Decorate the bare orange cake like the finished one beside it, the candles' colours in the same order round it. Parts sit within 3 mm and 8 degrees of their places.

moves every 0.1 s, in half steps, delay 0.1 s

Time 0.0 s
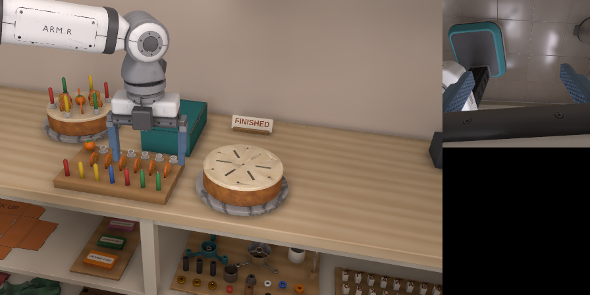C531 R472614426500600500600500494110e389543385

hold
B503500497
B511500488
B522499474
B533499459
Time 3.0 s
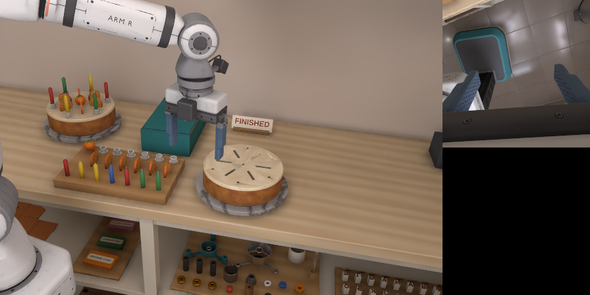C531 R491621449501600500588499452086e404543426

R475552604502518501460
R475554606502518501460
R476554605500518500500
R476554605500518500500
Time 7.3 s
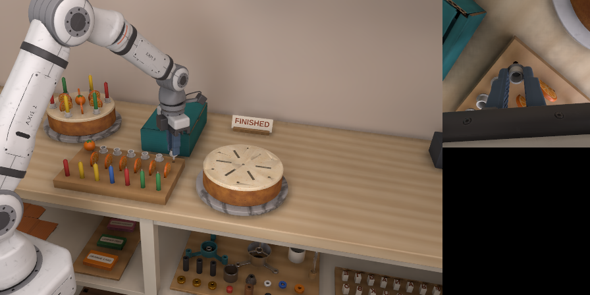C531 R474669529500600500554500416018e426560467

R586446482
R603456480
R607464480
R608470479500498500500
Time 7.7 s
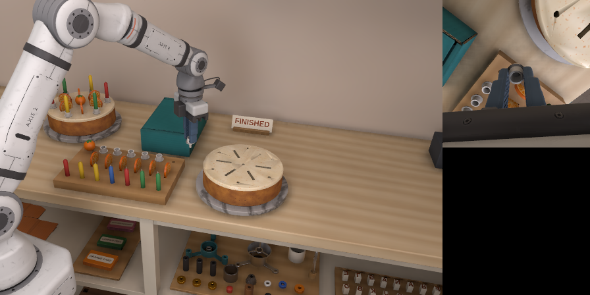C531 R491658525500600500554500416018e433562465

R611472478
R611474478
R611478478
R612482477
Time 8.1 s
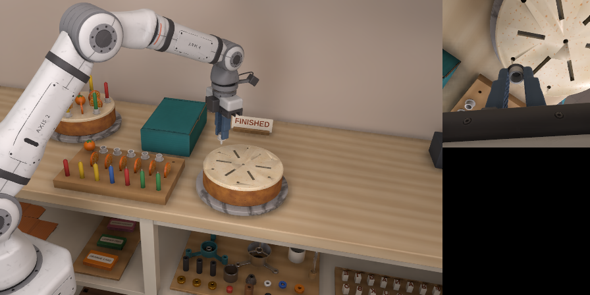C531 R513652521499600500555501416018e445570465

R612486477
R611490478
R599498482
R581506486
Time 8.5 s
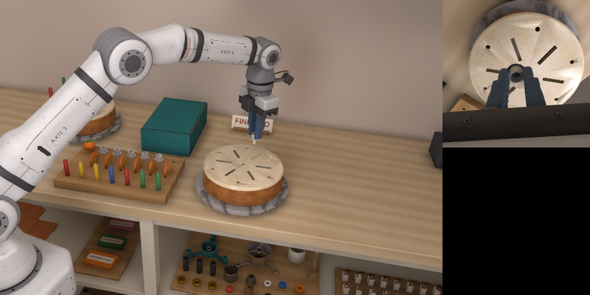C531 R536650516499600500555500416018e460585467

R553514490
R526520495
R507518498
R500510500
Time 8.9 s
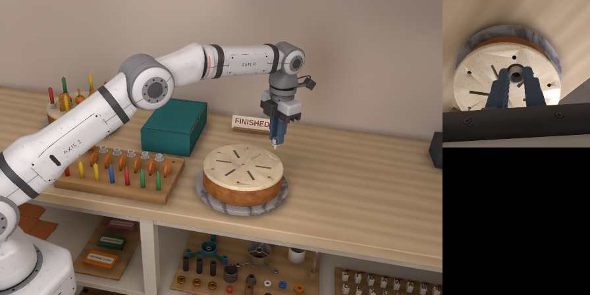C531 R545653514500600500555500416018e465593467

hold
hold
R495508504
R491516506
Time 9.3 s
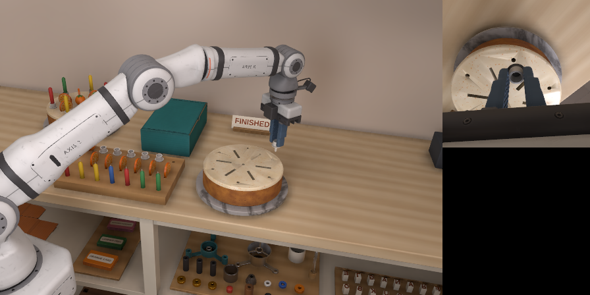C531 R545654515500600500555500416018e465593467

R492526504
R497530500
R500528500
R500522500
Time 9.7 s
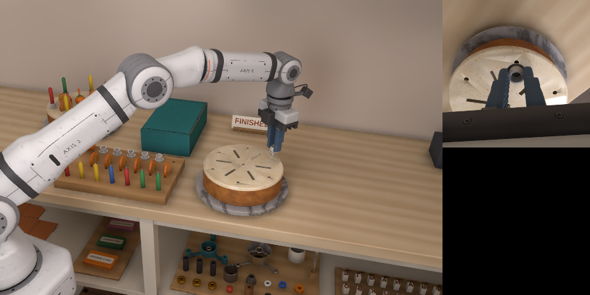C531 R544660515500600500555500416018e465592468

R500518500
R498520499
R500520500
R500520500
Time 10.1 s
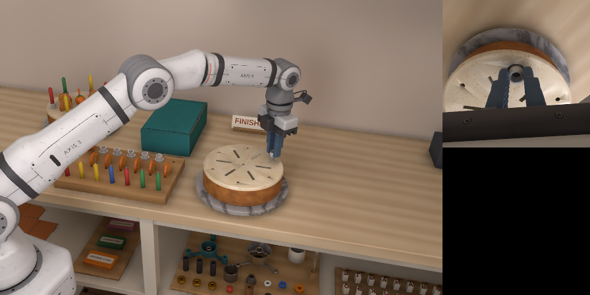C531 R544664515500600500555500416018e465593468

R500514500
R500508500
hold
hold
R500500500500498500514
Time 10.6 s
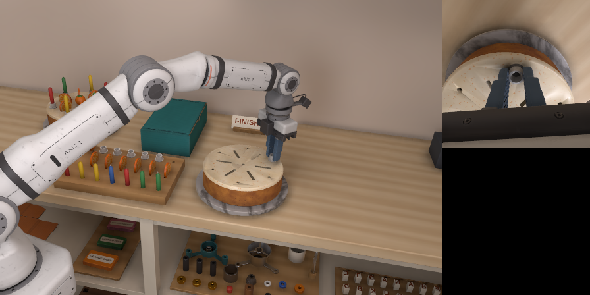C531 R544666515500600500555500416018e465594468

hold
R500500500500500500500
hold
R500488500
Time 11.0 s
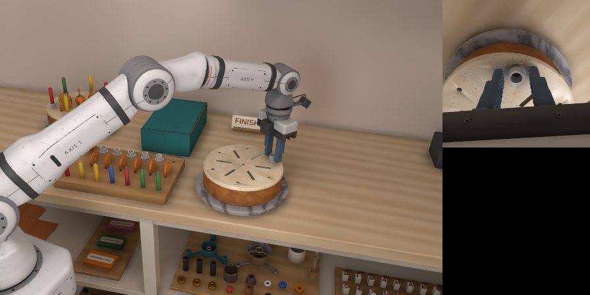C531 R544666515500600500555500417032e465594468

R500470500
R486454502
R461446506
R428454513
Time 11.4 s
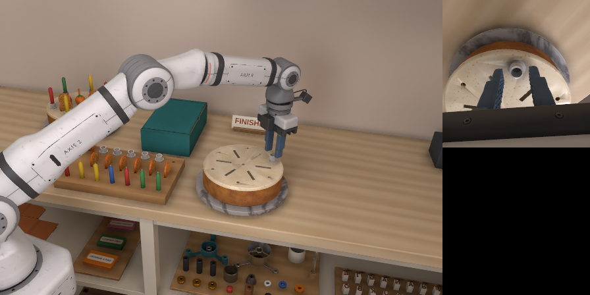C531 R542660516500600500555500417032e462589467

R403470520
R389490522
R384500521
R383508520
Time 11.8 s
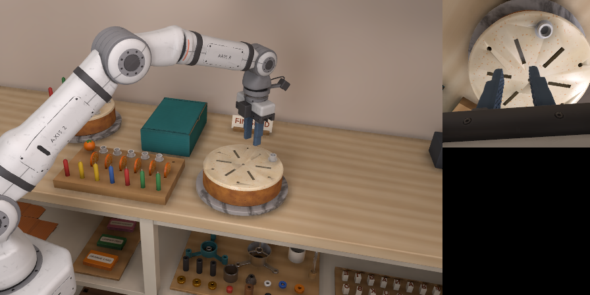C531 R523655519500600500555500417032e448573466

R384514521
R386518522
R386520522499502502500
R386524522
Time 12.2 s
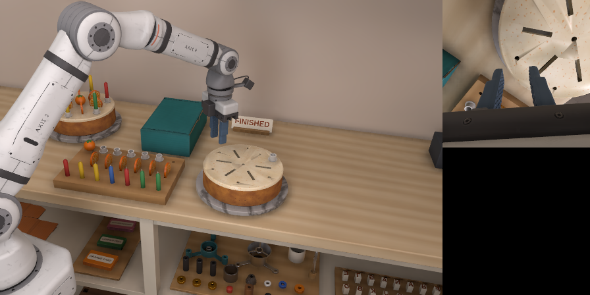C531 R500658524500600500555500417032e435563466

R387528520
R390530520
R392532521
R401536518
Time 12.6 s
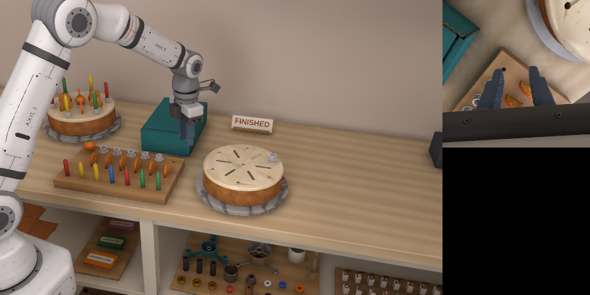C531 R477664528500600500555500416032e425559466

R421538516
R448536509
R476530505
R493522500
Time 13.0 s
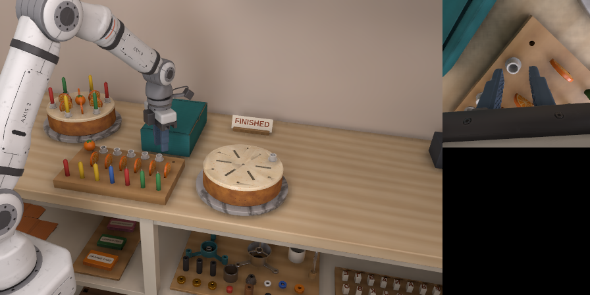C531 R463671531500600500555500416032e421559469

R500510500
hold
hold
hold
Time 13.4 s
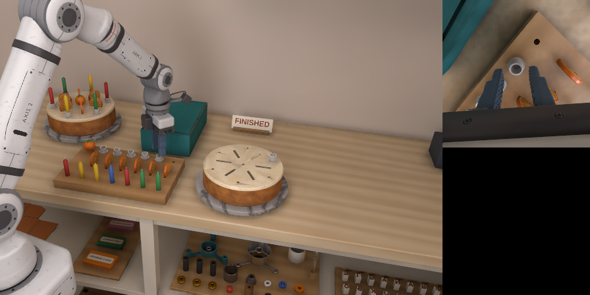C531 R463673531499600500555500416032e422559469

R501508498
R498518499
R498524499
R500524500
R501518498
